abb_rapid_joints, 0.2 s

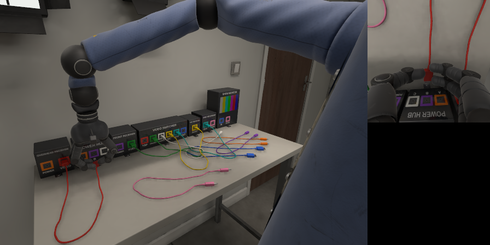R joints 108 3 -115 93 -66 10 98, 765 143 49, 11 -2 -99, 16 99 0, 10, tips 0 -19 159, 15 10 161, -15 17 161. Torso joints 659. Base. Camera 82 250 423, 77 -55 -33, -58 -81 0
MoveAbsJ [108.2,3.4,-115.0,93.0,-66.2,10.2,98.0], vmax, fine, tool0;
g_MoveTo 10.0;
Set_thumb [0.0,-18.9,159.0];
Set_index [15.2,10.1,161.2];
Set_middle [-15.2,17.2,160.5];
Set_torso [658.8];
Set_base [0.0,0.0,0.0];

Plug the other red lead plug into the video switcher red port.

MoveAbsJ [108.3,4.2,-114.4,93.8,-67.2,10.2,101.4], vmax, fine, tool0;
g_MoveTo 0.0;
Set_thumb [0.0,-8.2,153.4];
Set_index [15.2,0.9,156.0];
Set_middle [-15.2,7.9,156.1];
